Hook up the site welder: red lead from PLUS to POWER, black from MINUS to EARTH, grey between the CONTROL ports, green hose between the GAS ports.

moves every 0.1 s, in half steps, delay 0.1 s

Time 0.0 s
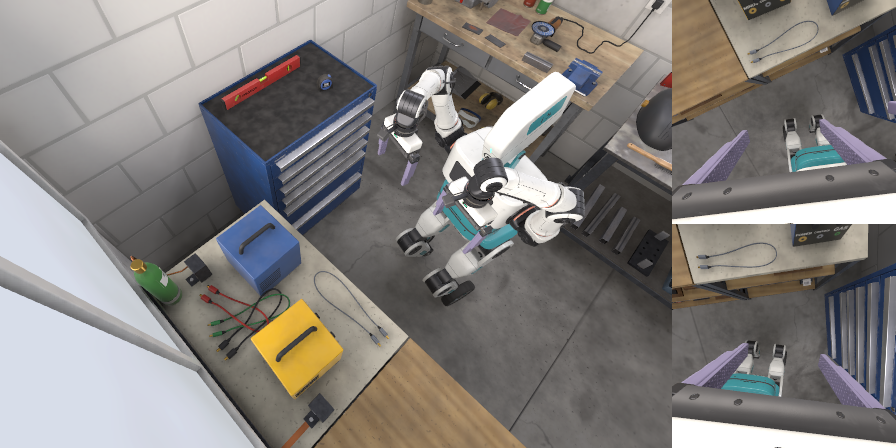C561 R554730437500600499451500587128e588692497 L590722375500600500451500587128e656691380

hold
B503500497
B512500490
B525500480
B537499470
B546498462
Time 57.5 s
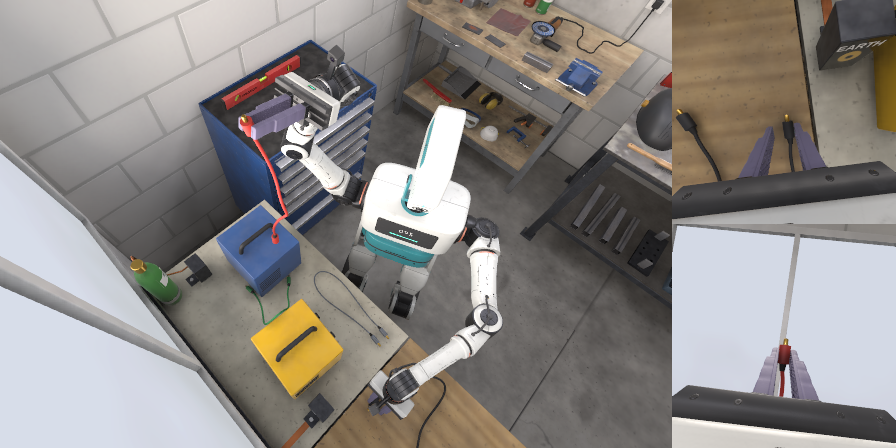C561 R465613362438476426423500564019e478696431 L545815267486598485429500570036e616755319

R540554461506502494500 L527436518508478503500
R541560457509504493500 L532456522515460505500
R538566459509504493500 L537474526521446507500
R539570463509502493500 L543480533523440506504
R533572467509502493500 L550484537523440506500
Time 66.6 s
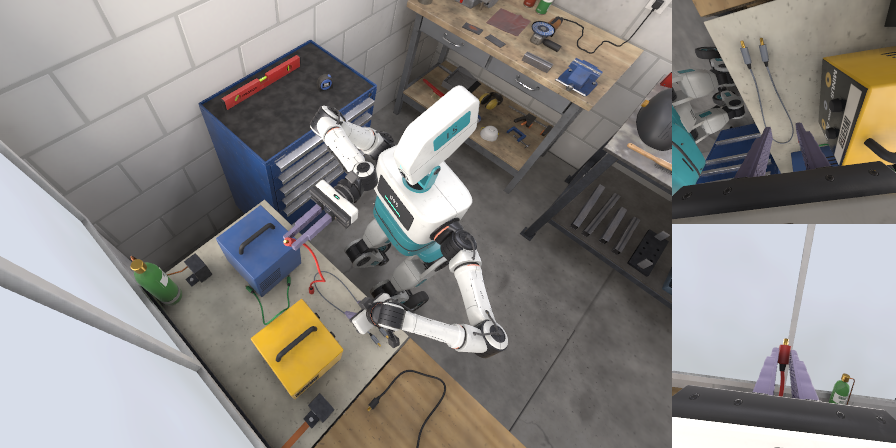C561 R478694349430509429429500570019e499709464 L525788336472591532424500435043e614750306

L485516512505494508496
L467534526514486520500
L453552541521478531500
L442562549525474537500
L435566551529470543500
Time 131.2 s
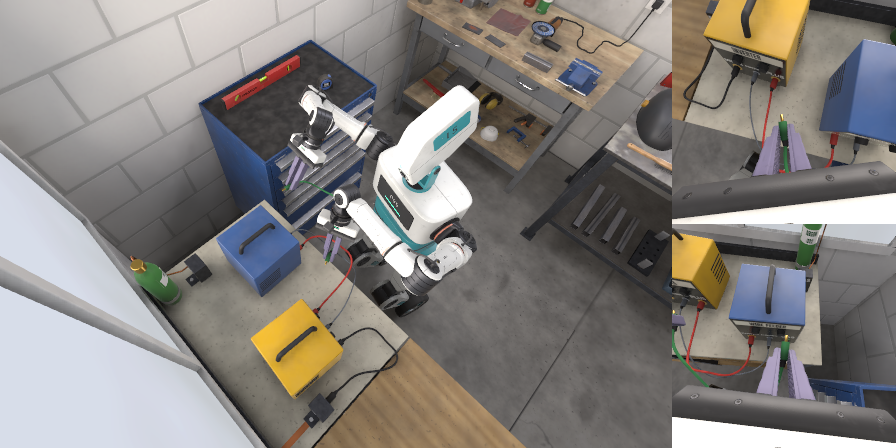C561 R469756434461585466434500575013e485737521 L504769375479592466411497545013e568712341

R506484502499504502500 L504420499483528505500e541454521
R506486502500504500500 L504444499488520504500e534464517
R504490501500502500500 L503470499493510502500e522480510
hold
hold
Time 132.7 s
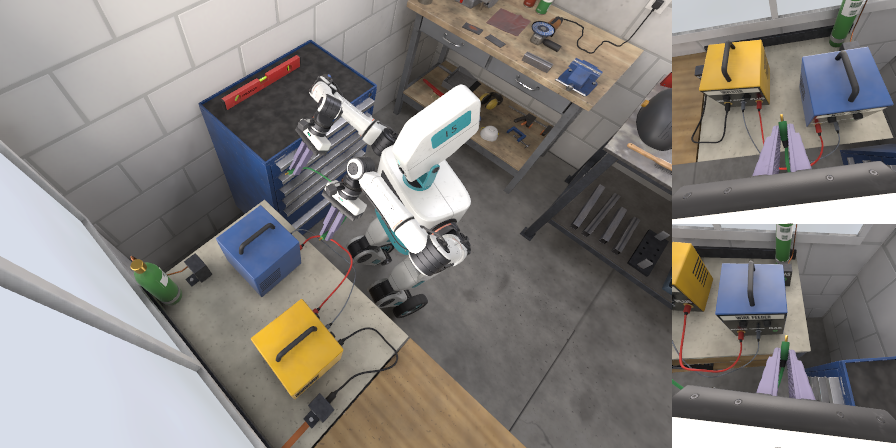C561 R472753450455585471446500584013e497736533 L499753386465587465430500571013e565704348

B494501429
R502498501 B493500426
L499500502500502500500 B494500424
B494500425
R500500500 B494501428
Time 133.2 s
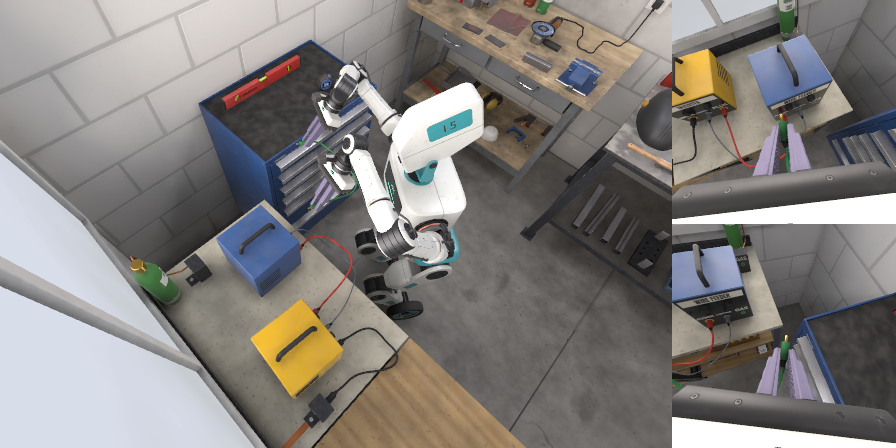C561 R481753484449585484471500596013e528736556 L491754415457587476452501588013e543704361

B494501433
L501498498502500501500 B495500439
B496500448
B497500458
R499500497 B498500469
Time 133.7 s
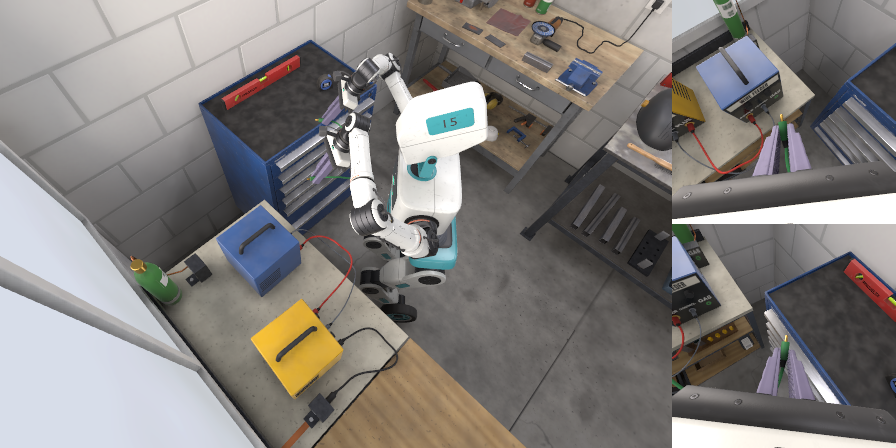C561 R498753510447585497495500600013e561736569 L490753442452587488475500597013e528704375

B498500480
L499500497 B500500492
R499500497 B508500499
B522500501
B537500500
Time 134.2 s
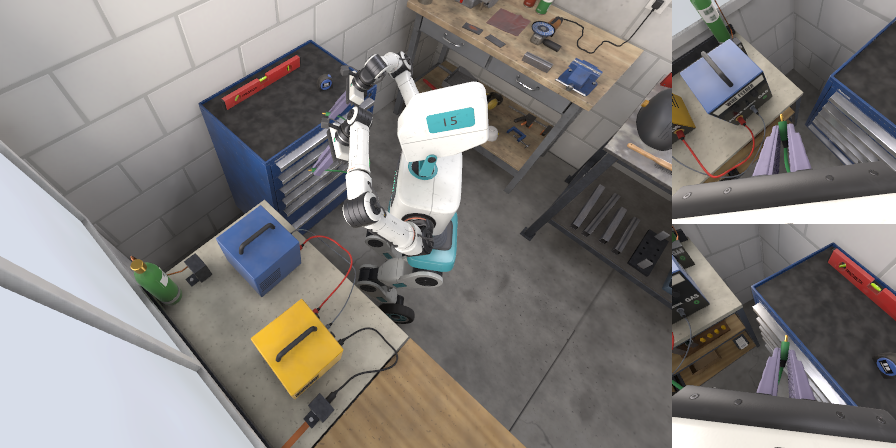C561 R502752516447585501502500600013e568736571 L490753448451587491481500598013e523704380

B549500500
B555500500
B556500500
B552500500
B542500500
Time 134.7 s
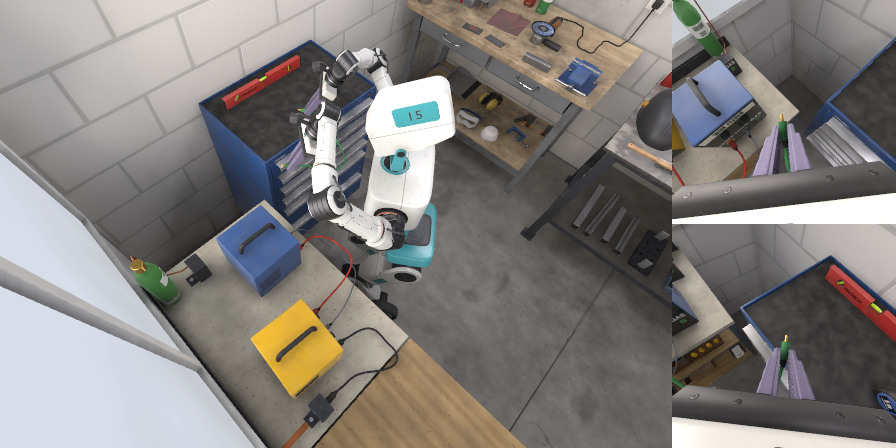C561 R473753522447585501501500600013e537736577 L461753454451587491481500598013e492704386

B529500500
L505498498499500502500 B514500500
B503500503
L504498499 B498500511
B498500523
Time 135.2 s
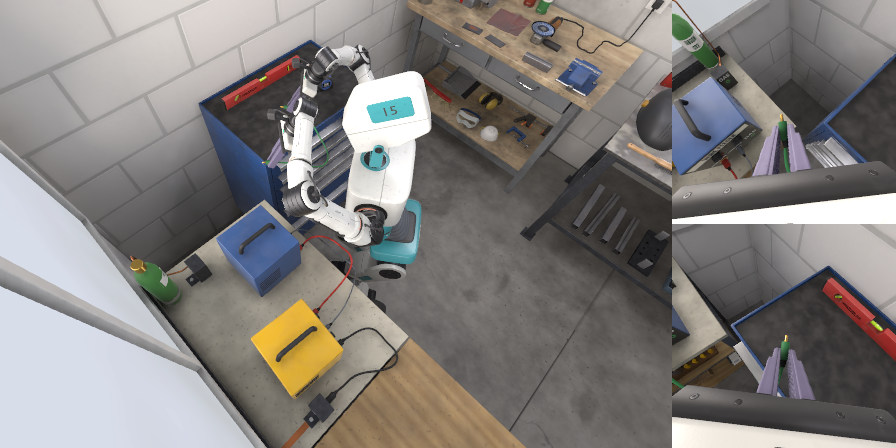C561 R462753524447585501501500600013e529736579 L450754455451587490481500598013e484704387

L498500499 B500500534
R499500497 B501500543
B501500552
L501500498 B501500559
L501500498500498500500 B500500566
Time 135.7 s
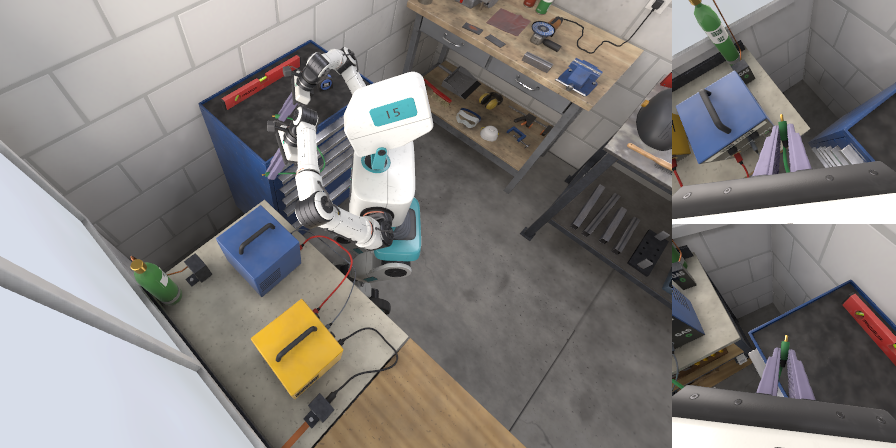C561 R454753509448585493487500599013e512735573 L451753440453587484467500595013e494704377

R498500499 L501500498 B500500571
B500500575
B500500577
R501500498 B500500578
B500500578
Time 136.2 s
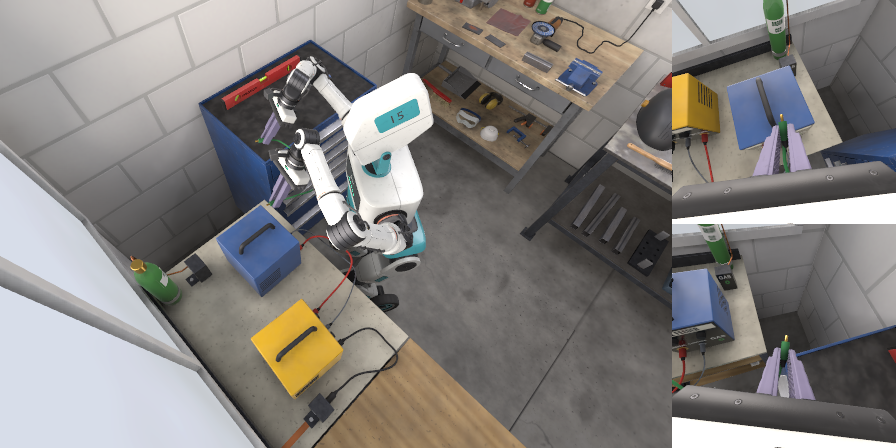C561 R441753478451585479461500592013e480735555 L458754411459587471442500582013e516704362

B500500576
B500500572
B500500566
B500500559
B500500552
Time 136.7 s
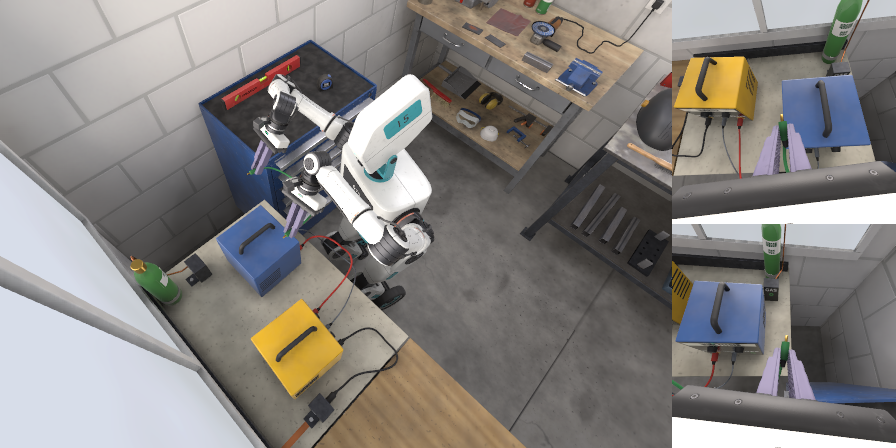C561 R438753444459585467437500577013e453735529 L473754384469587461422500562013e543704354

R499500502 B500500544
B500500534
L499500502 B500500523
R499498502 B500500513
R499500504 L497500501
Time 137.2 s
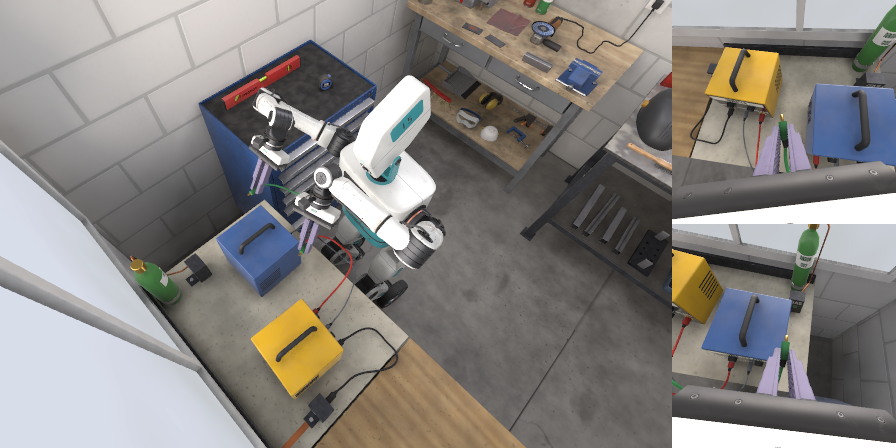C561 R441753425465585461426500567013e443735512 L484754372475587457413500550013e558704352

hold
hold
L500500500500502500500
hold
hold
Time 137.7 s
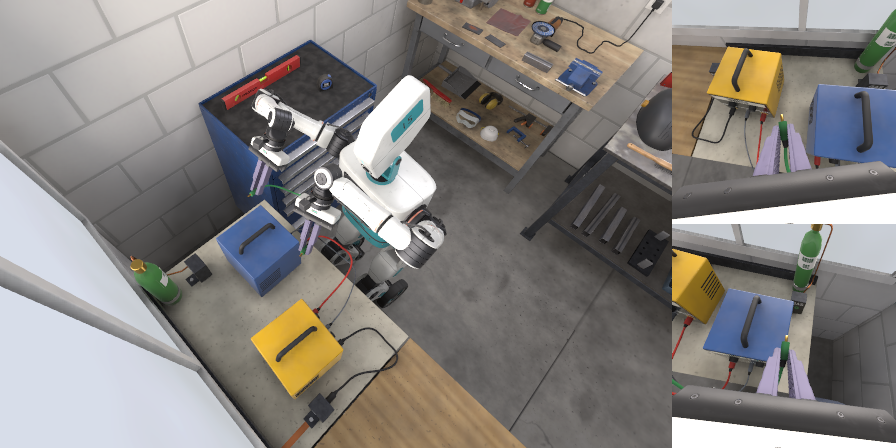C561 R441753425465585460425500566013e442736511 L484754371475587456413500549013e558704352

R485510507498500495500
R469522514493500489500
R456532522489500483500
R446538525488502481500 L499500504
R440544525489502479500 L496506522502502501500
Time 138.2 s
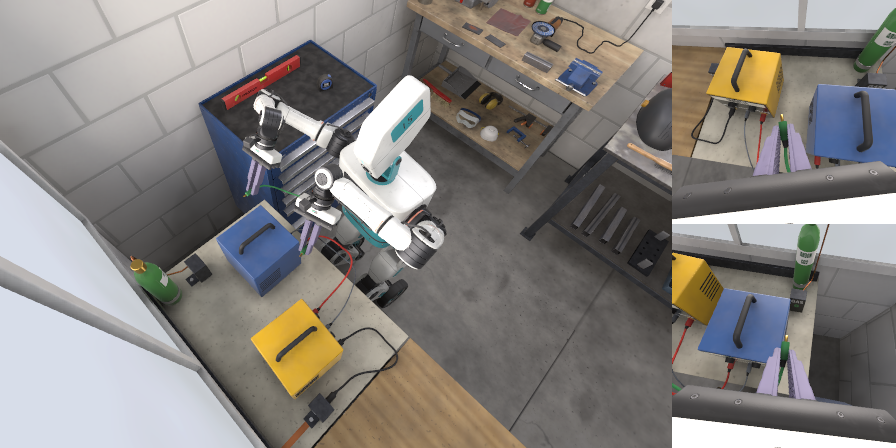C561 R433758428473585455426511566013e443745521 L484754371475587457413500550013e558704352

R439550521489502479500 L490512545506504502500
R442556513487502478500 L483518570508508503500
R445560504488500481500 L479522586511510504500
R451564489489500483500 L478524596513512505500
R458566474490502486500 L478526596513512505500e469498533
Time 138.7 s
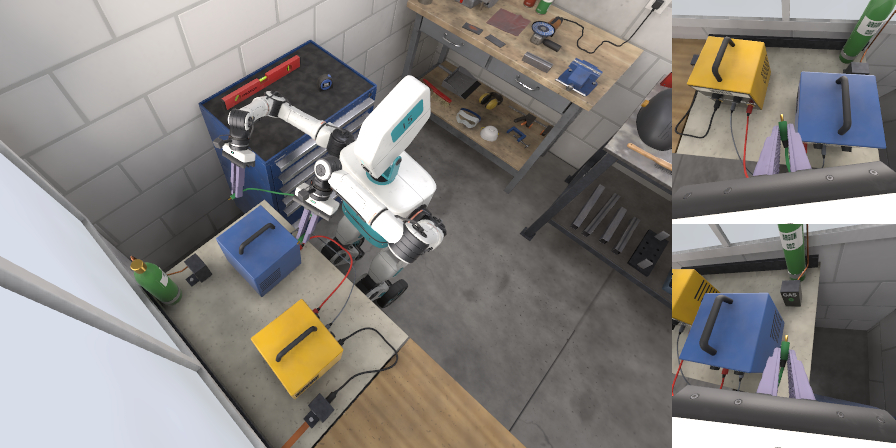C561 R419771432489584447430531564013e446754529 L481757386471588463416495554013e553704357

R467568462493502489500 L474532595513512505500
R473568456495500492500 L471538592512514507500
R476568449496500494500 L467548584512512507500
R477566445495502492500e484514469 L464558576511510504500
R478562443495502492500e482512462 L461566567509510503500
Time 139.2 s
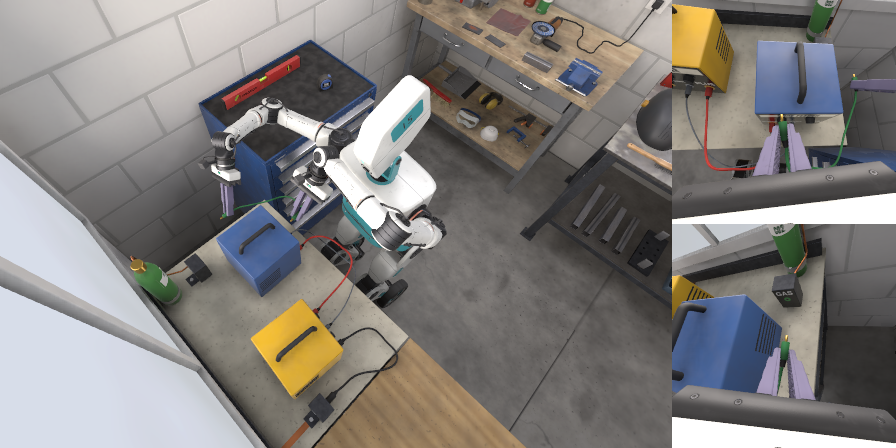C561 R410790422498581442434543562013e443759525 L474767411463590476423485562013e542706366

R477558441496502494500e478514454 L458572557509510505500
R476554436497500497500e481516446 L459578549511510506500
R473548433 L459582543511510504500
R473542435 L462586533509508503500
R475534440 L468590524506506502500
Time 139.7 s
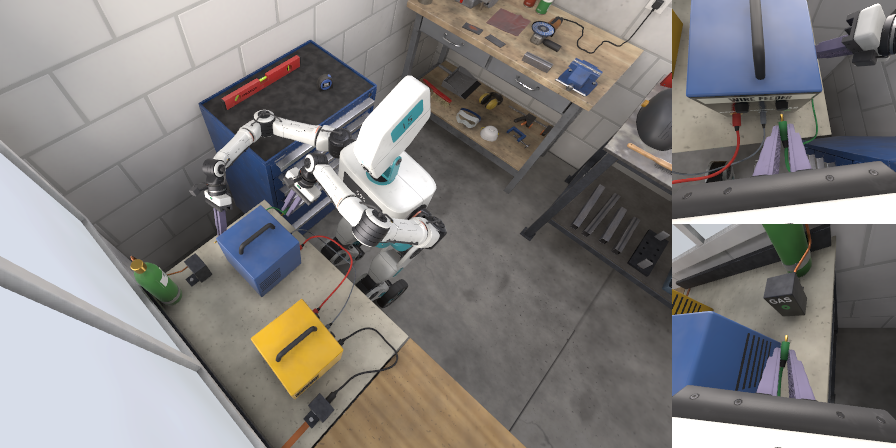C561 R403806405502579439437549561013e437763511 L463788427459590487429477567013e530715372

R479526452 L475590516
R485516465 L480584508e466552505
R492506482 L487566502501500503500e472550494
R498502495 L492548499e482540491
L498524499e491522495
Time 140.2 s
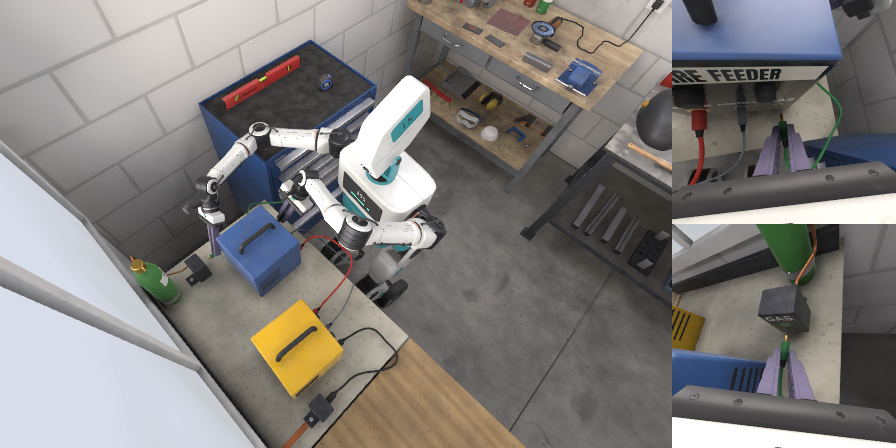C561 R398812393501579439437548561013e435766499 L456811431457590491431474568013e520730374

Le496508499
hold
hold
L491500488
L482500479
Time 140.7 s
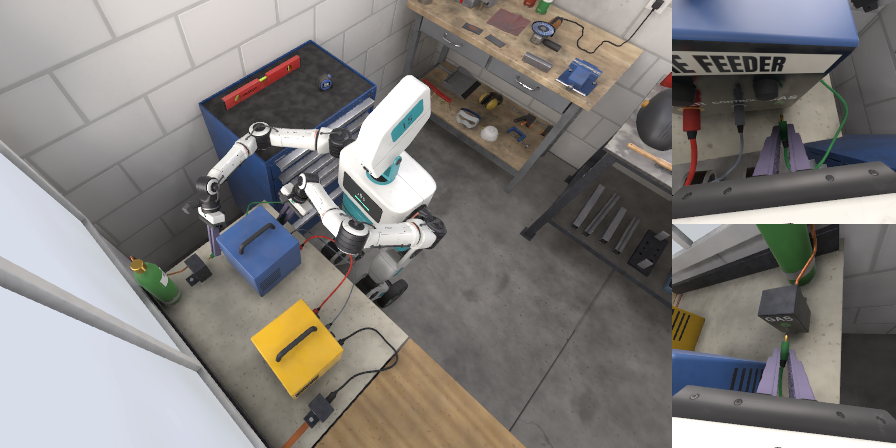C561 R398812393501579439437548561013e435766499 L456813431457590491431474568013e519731374

L482500479
L485500484
L485498484
L483500483497500501500
R501500498 L480500480
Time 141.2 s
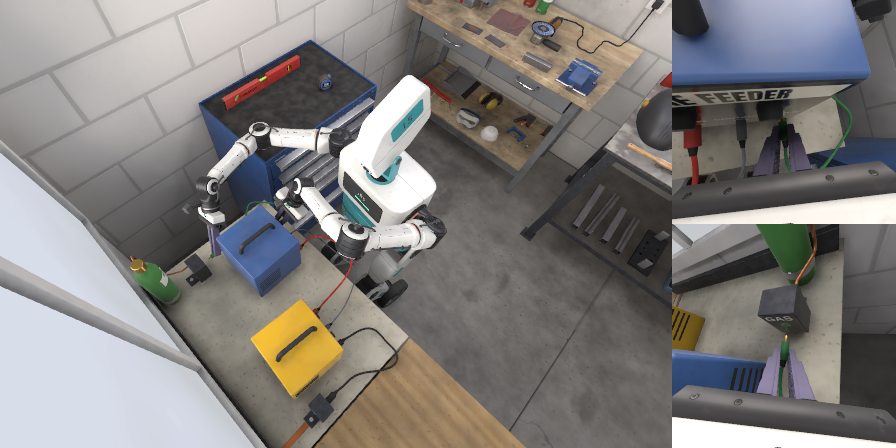C561 R398812393501579439437548561013e435766499 L452814426458590491431474568013e520732371

L480500480497498503500
L480500480
R498502499
hold
hold
L495500496499500502500
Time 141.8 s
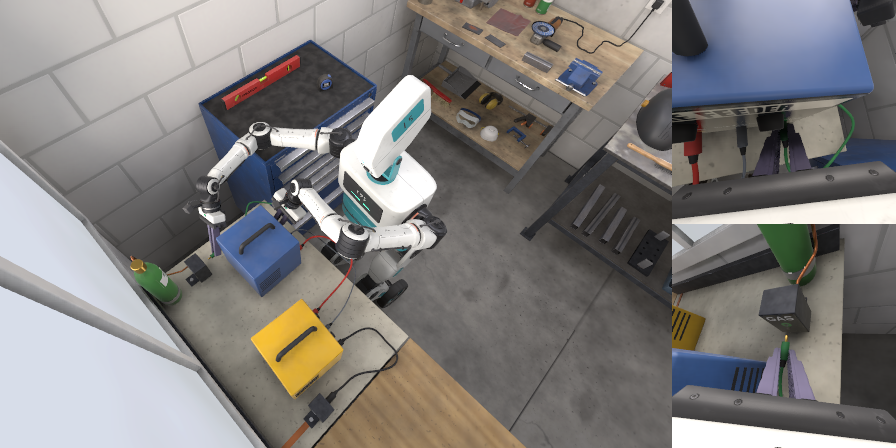C561 R398812393501579439437548561013e435766499 L450814424458590491431475568013e519733371

L503500503
L506500506
L506500506500500500500
hold
hold
R495498485
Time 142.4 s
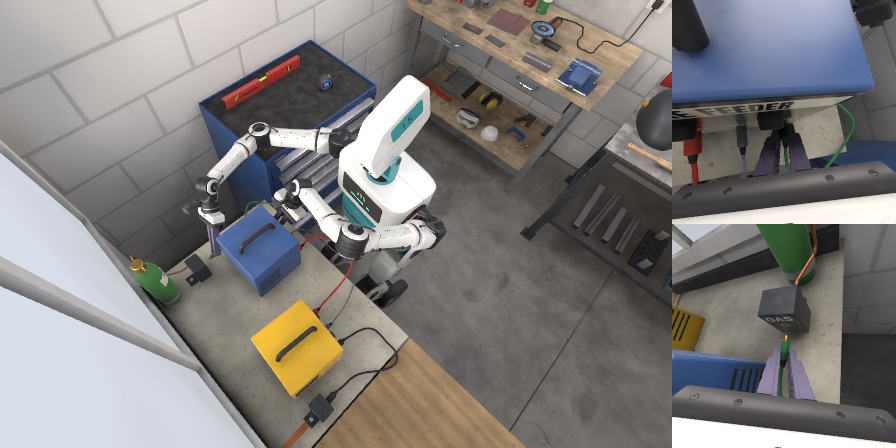C561 R398813393501579439437548561013e435766499 L450814424457590490431474568013e519733371

R489498473
R486500474
R485500482
R485498484497502501500
R480498478
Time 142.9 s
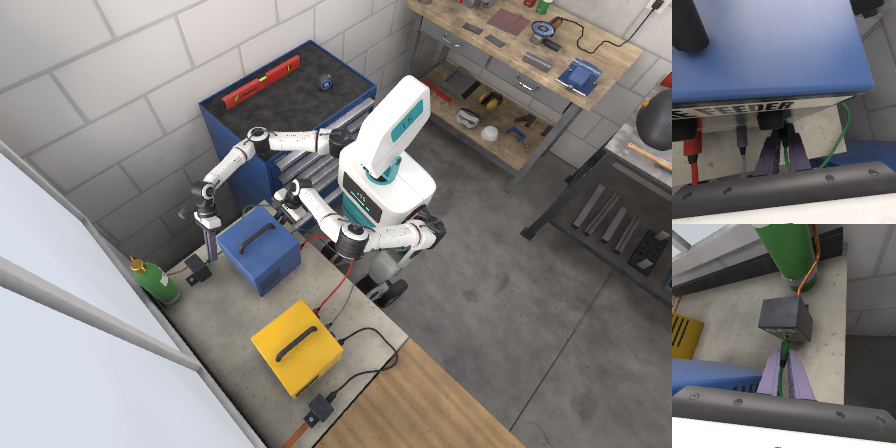C561 R395813388503580440437548561013e435766492 L450814424457590490431474568013e519733371

R477502475497502503500
R482502479497502503500 L506498506
R487502483
hold
hold
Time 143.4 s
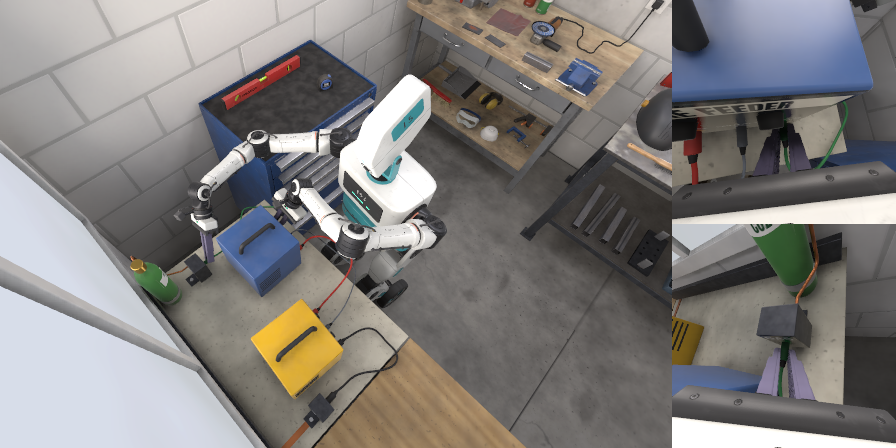C561 R393812386502579439437549561013e435766488 L450814424457590490431474568013e519733371

R484504479493506508500
R485506477489510513500
hold
hold
hold
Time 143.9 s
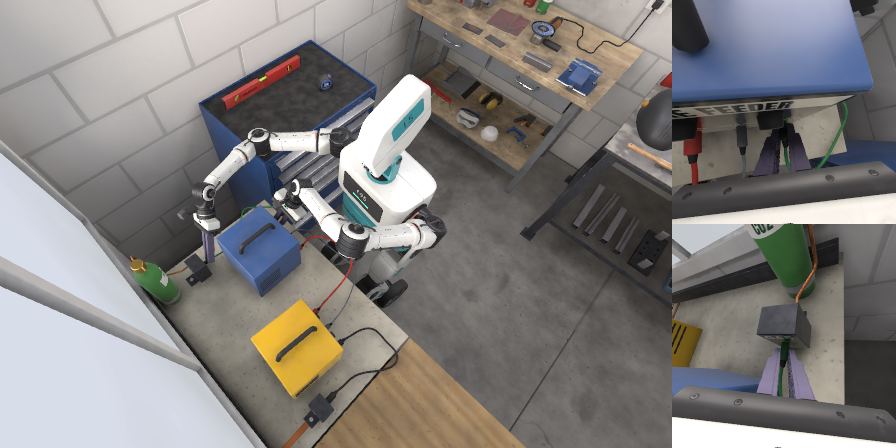C561 R393813386498578437437548562013e435766491 L450814424457590490431474568013e519733371

R482500481504496495500
R481496482514488486500
R483496481510494491500
R483498481499502502500
hold
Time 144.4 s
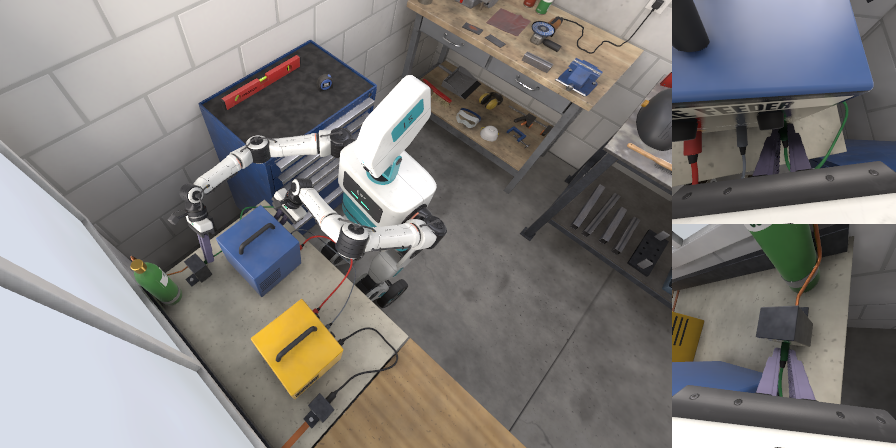C561 R393812386510583445438548562013e435764479 L450814424457590490431474568013e519733371

hold
R484488475496500505500e506522470
R482490479499500502500e513542454
R483494481496502501500e509534463
Re504516489
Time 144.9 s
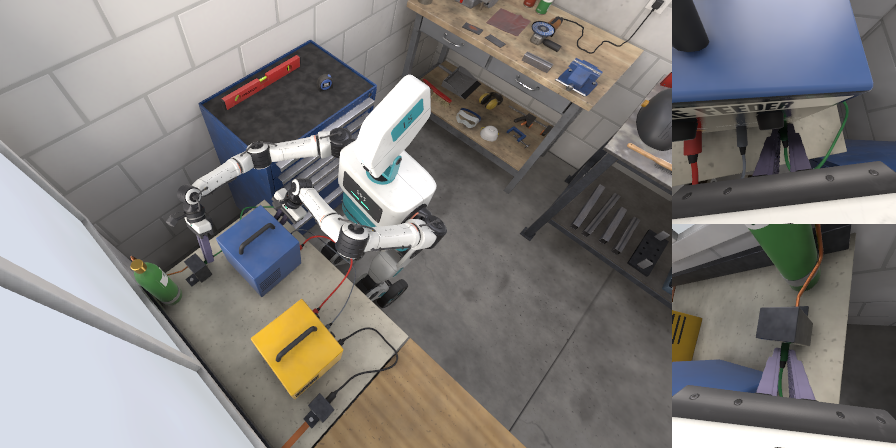C561 R393812386512585448437547562013e436768474 L450814424457590490431474568013e519733371

R485496484
R485496484494504504500
hold
hold
R496498492
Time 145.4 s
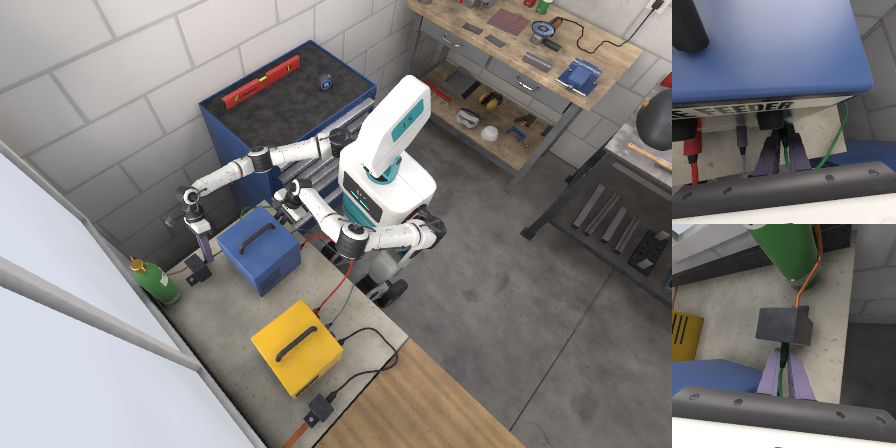C561 R393812386514584448438548562013e437770472 L450814424457590490431474568013e519733371

R508502503
R509502503497502503500
hold
R509500505 L504500506
hold
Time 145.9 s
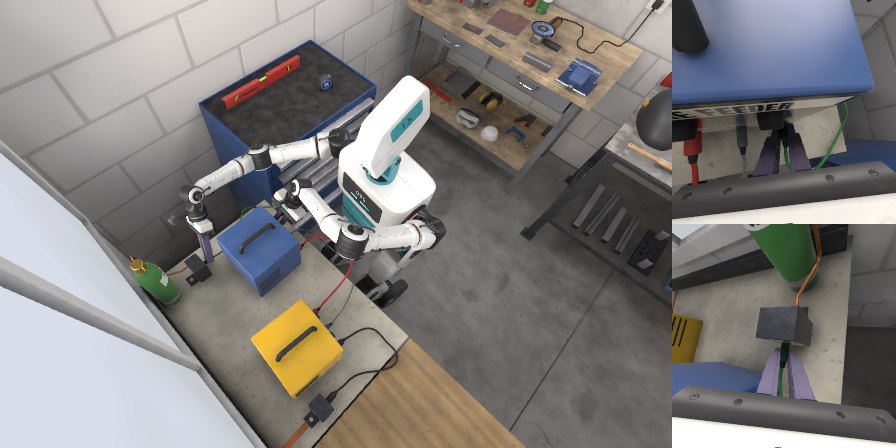C561 R393812386510583445438548562013e436772478 L450814424457590490431474568013e519733371

hold
R506502502500502500510
R504502499496504505508
R503504497491504507500
R498500506498500499500 L498500506498500499500
hold
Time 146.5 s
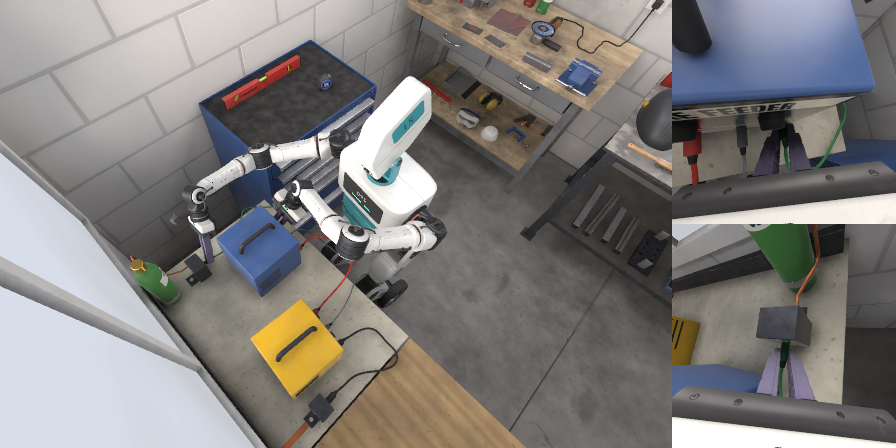C561 R393812386507583445438547563021e436773479 L450814424456590491431474568013e519733371

hold
hold
hold
R497502503
R499502504500500500500e499494504
R499502502e497486508
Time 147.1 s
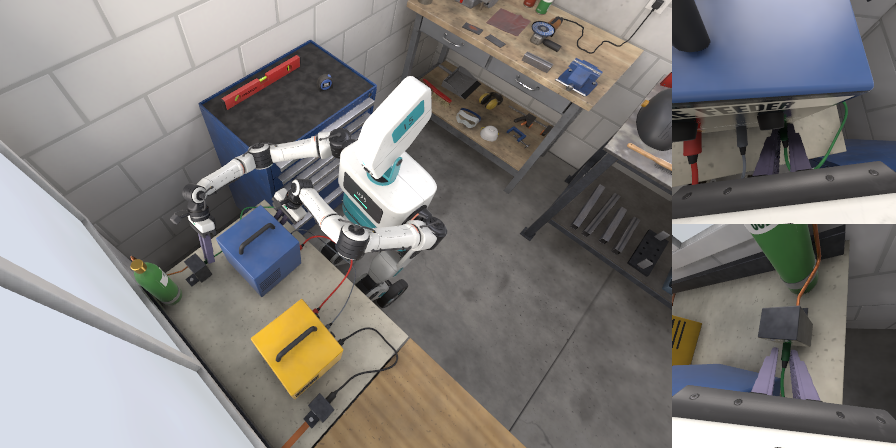C561 R393811386506583445438547563021e436772479 L450814424457590490431474568013e519733371

R498496499e499500496
R498498499
R501502503501500498479
R502500505
R505500504
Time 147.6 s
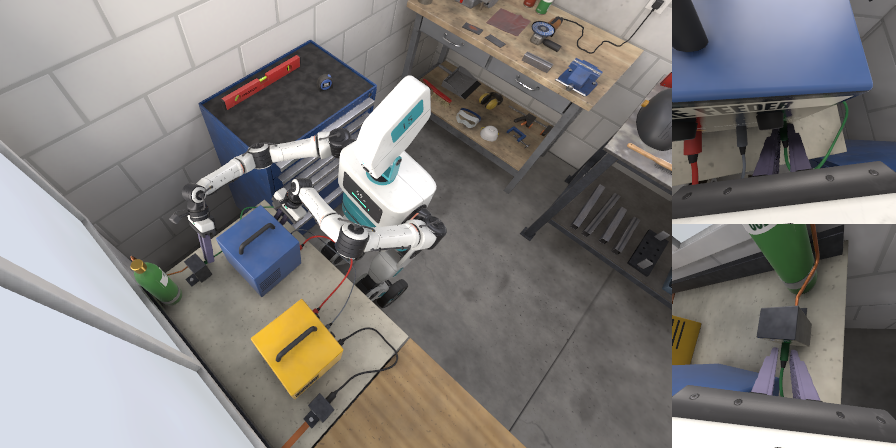C561 R393812387507583445438547563021e436772479 L450814424457590490431475568013e519733371

hold
R503500503498500499500
hold
hold
hold
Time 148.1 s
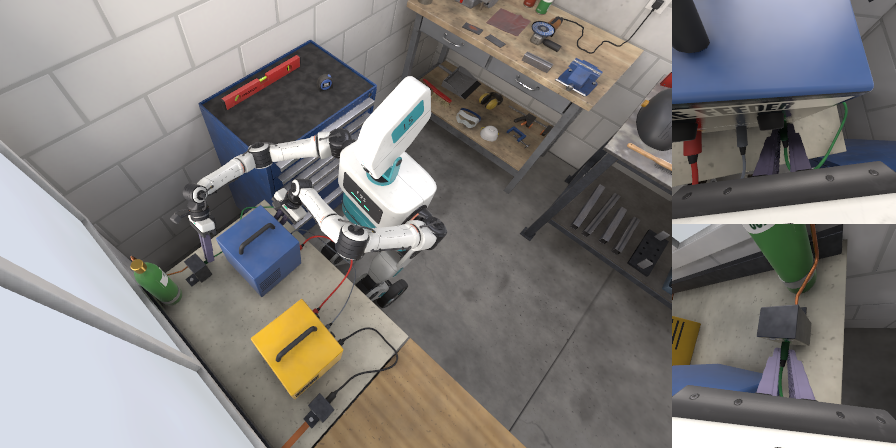C561 R393812387506584445439546564013e436772480 L450814424457590490431474568013e519733371

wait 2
Re497488508
Re495474513
R503500503e496470511
Re497468509
Re497470508
